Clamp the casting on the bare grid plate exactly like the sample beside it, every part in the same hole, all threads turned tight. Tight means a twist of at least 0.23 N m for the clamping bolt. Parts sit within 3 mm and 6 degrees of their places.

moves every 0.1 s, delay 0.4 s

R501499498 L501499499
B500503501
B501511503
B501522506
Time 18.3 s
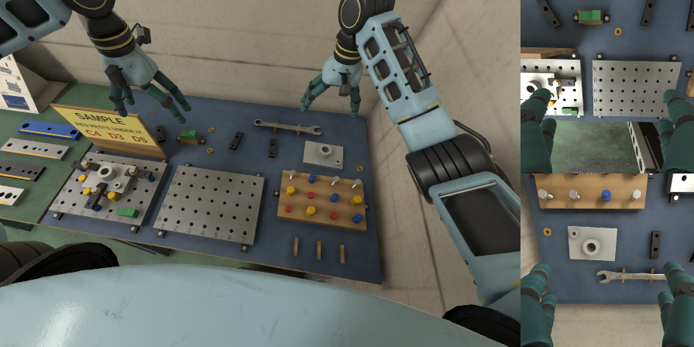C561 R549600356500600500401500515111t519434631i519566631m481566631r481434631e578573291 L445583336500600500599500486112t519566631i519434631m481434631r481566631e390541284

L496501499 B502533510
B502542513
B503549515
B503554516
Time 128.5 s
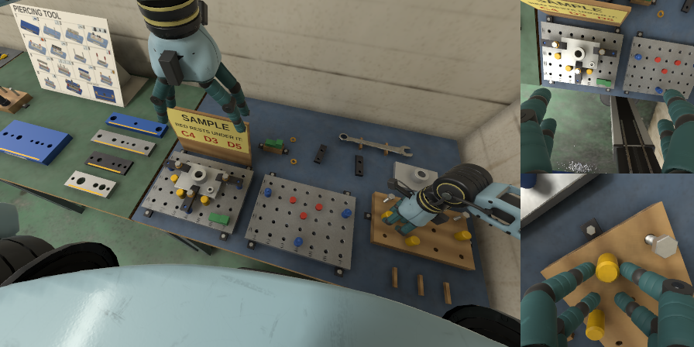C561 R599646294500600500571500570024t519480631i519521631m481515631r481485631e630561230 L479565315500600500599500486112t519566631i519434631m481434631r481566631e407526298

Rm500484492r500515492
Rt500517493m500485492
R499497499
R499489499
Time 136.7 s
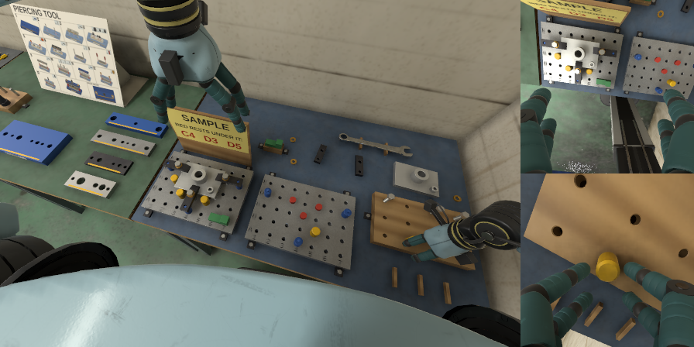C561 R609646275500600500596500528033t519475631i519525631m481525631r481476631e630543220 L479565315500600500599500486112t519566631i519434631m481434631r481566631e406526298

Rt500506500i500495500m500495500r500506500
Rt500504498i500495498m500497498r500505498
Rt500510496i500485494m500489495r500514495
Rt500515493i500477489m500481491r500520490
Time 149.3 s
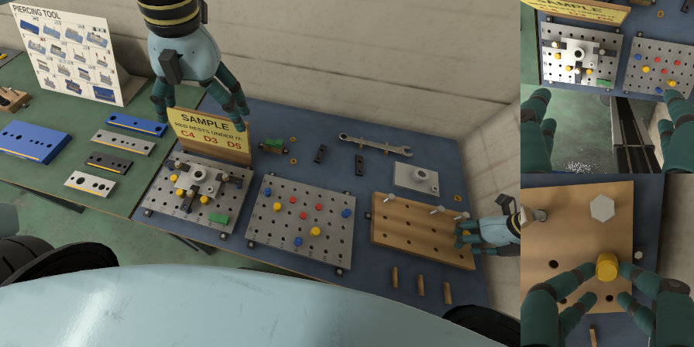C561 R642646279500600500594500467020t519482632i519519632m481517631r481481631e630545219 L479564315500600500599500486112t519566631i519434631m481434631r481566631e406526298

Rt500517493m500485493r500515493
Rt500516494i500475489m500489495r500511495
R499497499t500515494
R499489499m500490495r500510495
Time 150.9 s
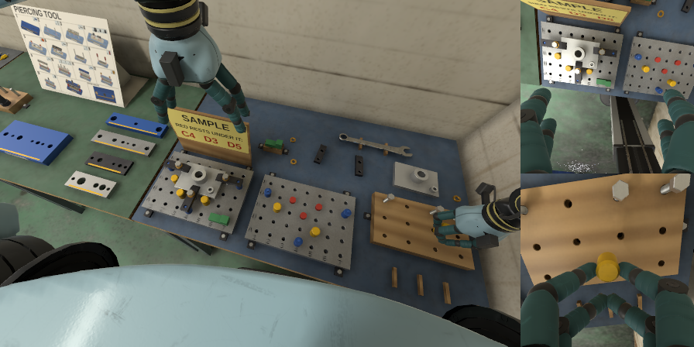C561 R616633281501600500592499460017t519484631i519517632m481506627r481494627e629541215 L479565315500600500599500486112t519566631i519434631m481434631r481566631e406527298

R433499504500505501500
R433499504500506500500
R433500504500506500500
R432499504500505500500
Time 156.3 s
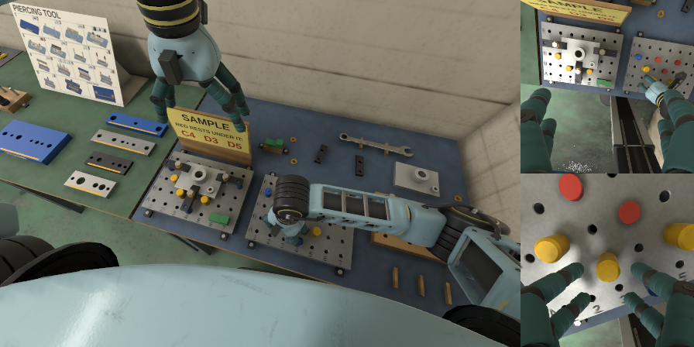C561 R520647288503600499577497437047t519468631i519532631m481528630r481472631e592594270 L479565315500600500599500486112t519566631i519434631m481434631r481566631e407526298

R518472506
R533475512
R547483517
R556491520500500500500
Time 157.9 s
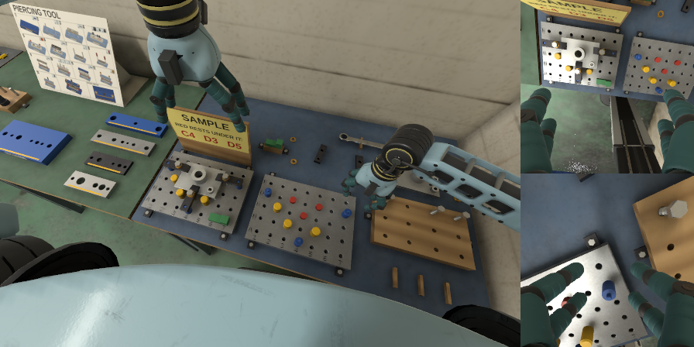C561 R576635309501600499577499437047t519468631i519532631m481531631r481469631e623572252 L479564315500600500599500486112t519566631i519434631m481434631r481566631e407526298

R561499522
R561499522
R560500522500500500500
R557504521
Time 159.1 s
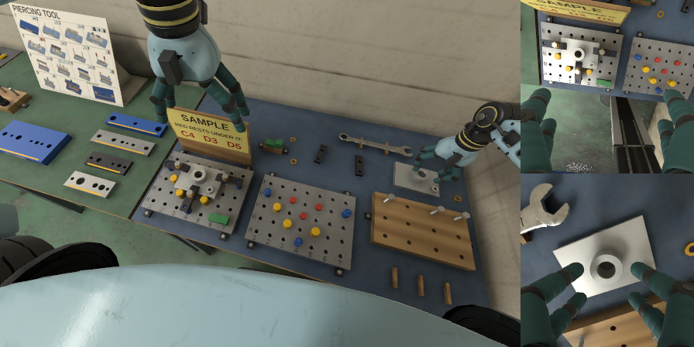C561 R633641331499600499577501436047t519468631i519532631m481531631r481469631e621569257 L479564314500600500599500486112t519566631i519434631m481434631r481566631e406526298

hold
hold
R498499499
R497499499
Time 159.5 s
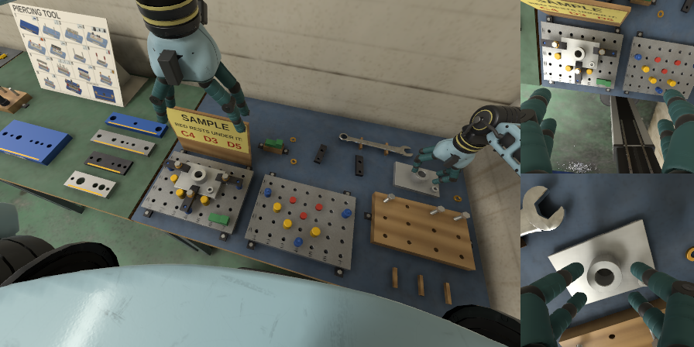C561 R634643332500600500577500436047t519468631i519532631m481531631r481469631e620570258 L479564314500600500599500486112t519566631i519434631m481434631r481566631e406526298

hold
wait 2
R498506500
R498513501
R498518501
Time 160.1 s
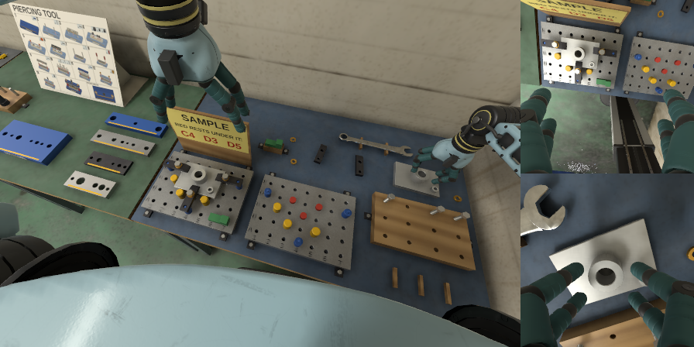C561 R634643332500600500577500436047t519468631i519532631m481531631r481469631e620571258 L479564314500600500599500486112t519566631i519434631m481434631r481566631e406526298

R499517500
R499511499
hold
hold
hold
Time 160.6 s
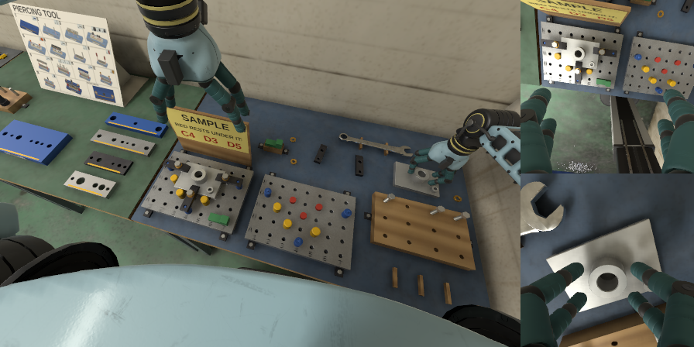C561 R633647332500600500577500436047t519468631i519532631m481531631r481469631e619572259 L479564314500600500599500486112t519566631i519434631m481434631r481566631e406526298

hold
Rt500506500i500494500m500494500r500506500
Rt500512500i500488500m500488500r500512500
Rt500512500i500488500m500488500r500512500
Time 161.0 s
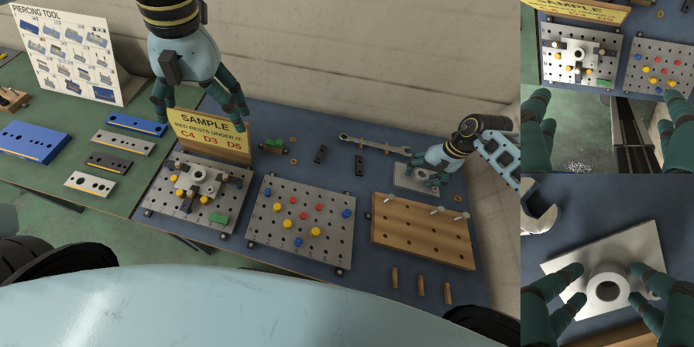C561 R633650332500600500577500436047t519468631i519532631m481531631r481469631e618573260 L479564314500600500599500486112t519566631i519434631m481434631r481566631e406526298

Rt500511500i500488500m500488500r500511500
Rt500504498i500492497m500491497r500508497
Rt500512495i500481492m500479491r500519492
R499500499t500514494i500478490m500476489r500522490
Rt500514494i500478490m500476489r500523490
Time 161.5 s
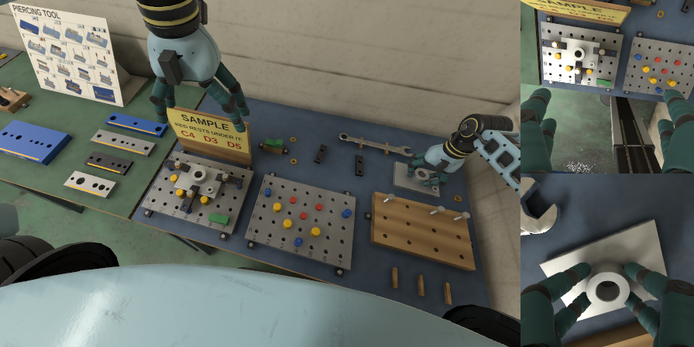C561 R633650332500600500577500436029t519478631i519523631m481523631r481477631e618573260 L479564314500600500599500486112t519566631i519434631m481434631r481566631e406526298

R498497499t499516493i500475488m500473487r500526487
R498488499t499517492i500472486m500471485r500530485
R497476498t499518492i500471485m500469484r500531484
R493461497
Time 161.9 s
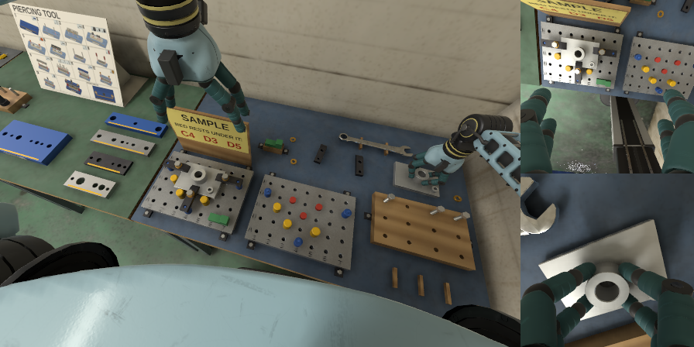C561 R633650332500600500577500436021t519481630i519519630m481520631r481480630e618573260 L479564314500600500599500486112t519566631i519434631m481434631r481566631e406526298

R484451495t499517493
R470453491
R457462487
R448476484500499500500
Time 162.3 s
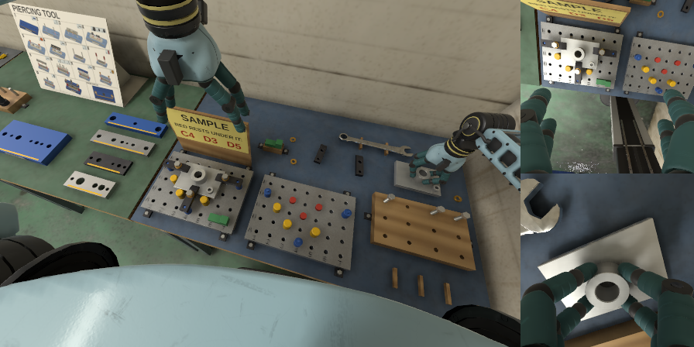C561 R633647332500600500577500436019t519483629i519519630m481519630r481481630e619572258 L479564314500600500599500486112t519566631i519434631m481434631r481566631e406526297

R443487482
R440494481499499501500
R439497481499499501500
R439498482
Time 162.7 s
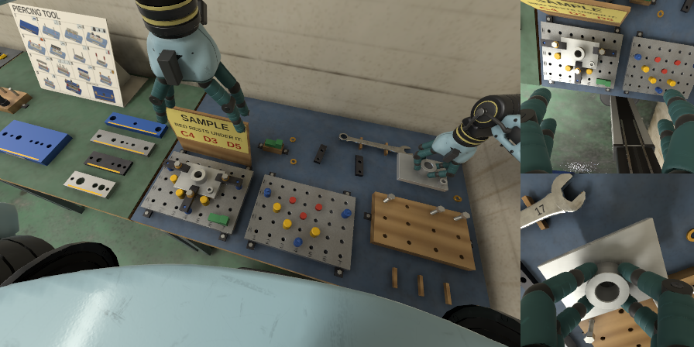C561 R624633330501600501577500436019t519483629i519519630m481519630r481481630e623567253 L479564314500600500599500486112t519566631i519434631m481434631r481566631e406526297

R439498482499499501500
R439498482
R439498481500499501500
R439498481500499501500
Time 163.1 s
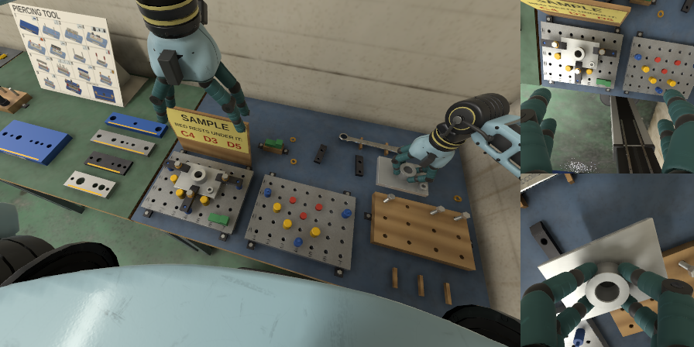C561 R604630324501600501578500437019t519483629i519519630m481519630r481481630e625566250 L479564314500600500599500486112t519566631i519434631m481434631r481566631e406526298

R439498481
R440498482500499501500
R440497482e480514525
R440498482500498500500e478515526
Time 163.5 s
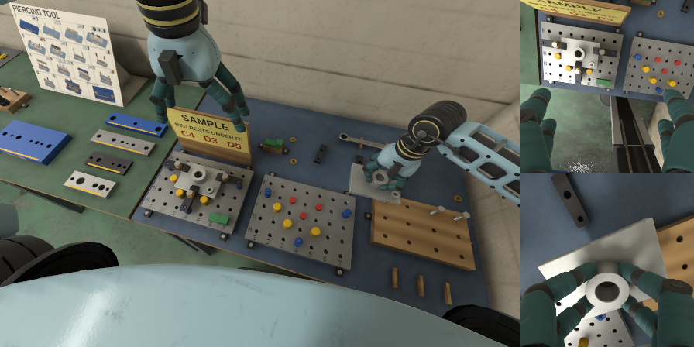C561 R583630317501600500579500438019t519483629i519519630m481519630r481481630e623570252 L479564314500600500599500486112t519566631i519434631m481434631r481566631e406526298

R441499482e474515528
R445502482
R451505484
R464509488
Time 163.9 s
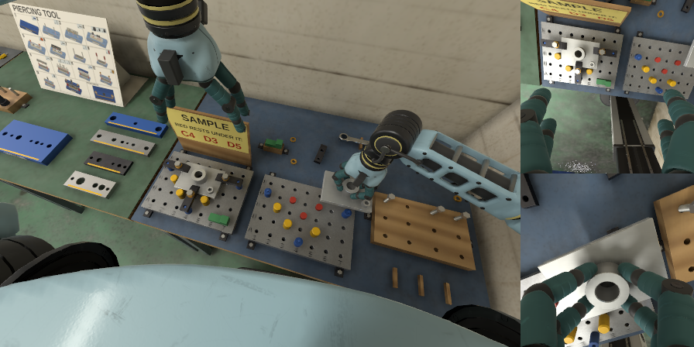C561 R562630311500600500579500439019t519483629i519519630m481519630r481481630e618575259 L479564314500600500599500486112t519566631i519434631m481434631r481566631e406526298

R478511492
R490508496500499501500
hold
hold
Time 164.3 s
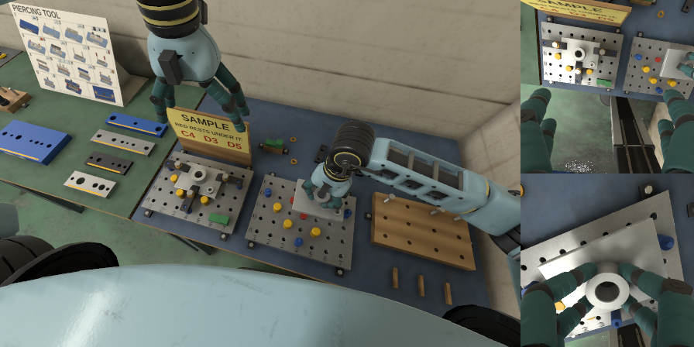C561 R542631305501600500580499440019t519483629i519519630m481519630r481481630e609581268 L479564314500600500599500486112t519566631i519434631m481434631r481566631e407526298

Rt499516493i501470484m501469483r501530483
hold
hold
Ri501471485m501469484r501530484
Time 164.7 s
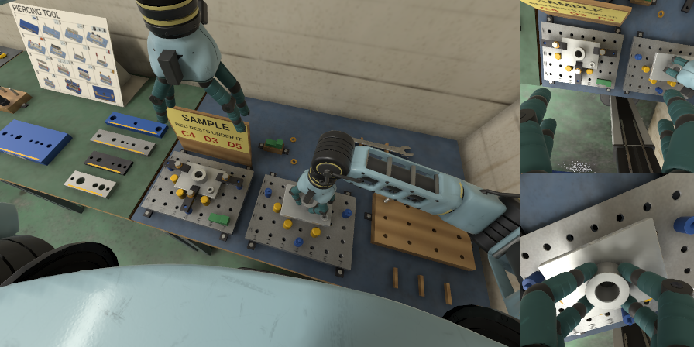C561 R536635303500600500580500441019t519483629i519519630m481519630r481481630e605583270 L479564314500600500599500486112t519566631i519434631m481434631r481566631e407526298

R500498498
R501498498
Rt499516494i501471485m501469484r501530484
Ri501471485m501469484r501530484
Ri501471485m501469484r501530484
Ri501471485m501469484r501530484
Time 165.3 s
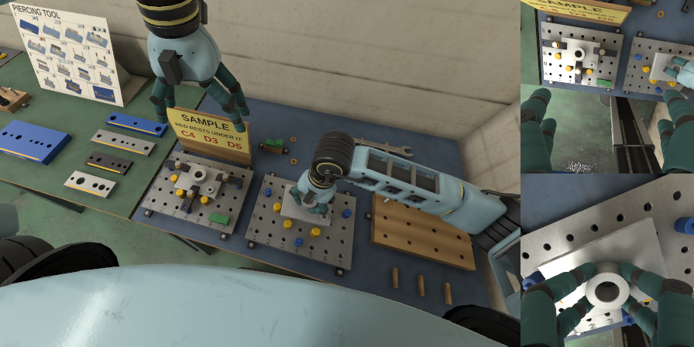C561 R536635303500600500581500441019t519483629i519518630m481519630r481481630e605583270 L479564314500600500599500486112t519566631i519434631m481434631r481566631e407526297

Ri501471485m501469484r501530484
R501501500500502500500i501471485m501469484r501530484
R503506501499504500500i501471485m501469484r501530484
R504510501499504500500i501471485m501469484r501530484
R503512500i501471485m501469484r501530484
R500510498i501471484m501469483r501530483
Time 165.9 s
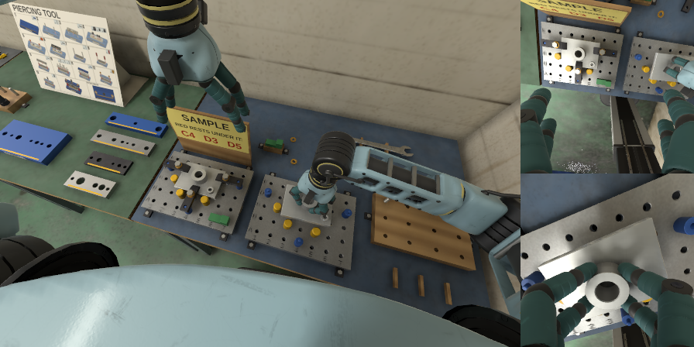C561 R537635303500600500581500441019t519483629i519518630m481519630r481481630e605583269 L479564314500600500599500486112t519566631i519434631m481434631r481566631e407526298

R497507497i501471484m501469483r501530483
R496504497i502471485m501469484r501530484
R496502497i502471485m502469484r502530484
R498501498i502471485m502469484r502530484
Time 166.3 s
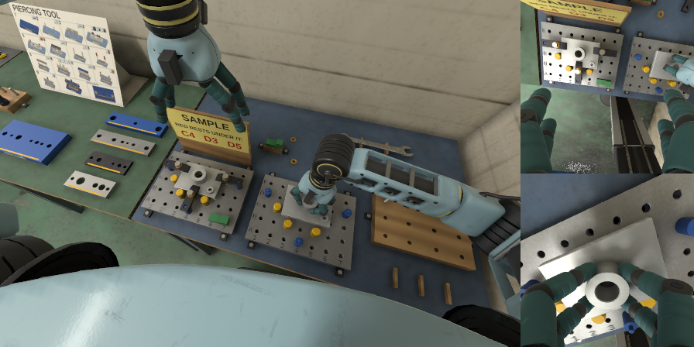C561 R538639304500600499578499438019t519483629i519518630m481519630r481481630e605584268 L479564314500600500599500486112t519566631i519434631m481434631r481566631e407526297

Ri502471485m502469484r502530484
Ri502471485m502469484r502530484
Ri502471485m502469484r502530484
Ri502471485m502469484r502530484
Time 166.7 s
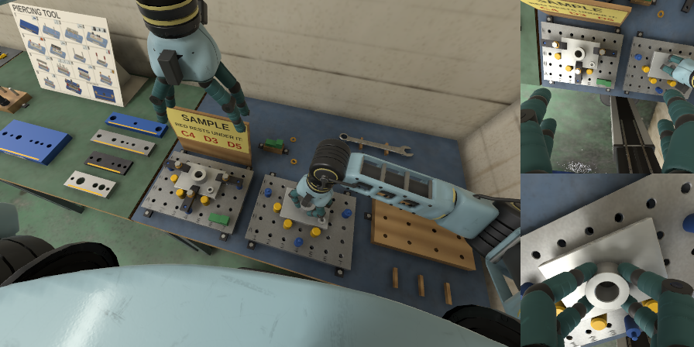C561 R537641303500600499578499438019t519483629i519518630m481519630r481481630e604585268 L479564314500600500599500486112t519566631i519434631m481434631r481566631e407526298

Ri502471485m502469484r502530484
R500500499t499508497i501484494m501483493r501516493
Rt500501500i500501500m500501500r500501500
Rt500498500i500502500m500502500r500498500
Rt500498500i500502500m500502500r500498500
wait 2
R500495499
R500486499
R500475502501502500500
R502465507501506500500m500499500
